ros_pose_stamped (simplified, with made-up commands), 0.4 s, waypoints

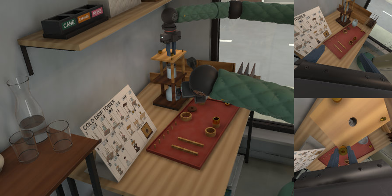R 924 -120 360, 0 0 -100, -70 -71 0, 26. L 760 486 431, 17 -75 -64, -97 -22 0, 110. Camera 710 1385 927, 21 -85 -49, -98 -20 -9
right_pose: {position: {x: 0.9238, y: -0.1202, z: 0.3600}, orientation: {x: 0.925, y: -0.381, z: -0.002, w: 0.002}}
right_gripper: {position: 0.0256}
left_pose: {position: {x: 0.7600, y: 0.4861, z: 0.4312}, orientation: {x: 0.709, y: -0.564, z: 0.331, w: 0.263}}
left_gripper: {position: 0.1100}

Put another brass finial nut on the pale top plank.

right_pose: {position: {x: 0.9222, y: -0.1203, z: 0.3605}, orientation: {x: 0.924, y: -0.381, z: -0.002, w: 0.002}}
right_gripper: {position: 0.0153}
left_pose: {position: {x: 0.7599, y: 0.4864, z: 0.4311}, orientation: {x: 0.709, y: -0.564, z: 0.331, w: 0.263}}
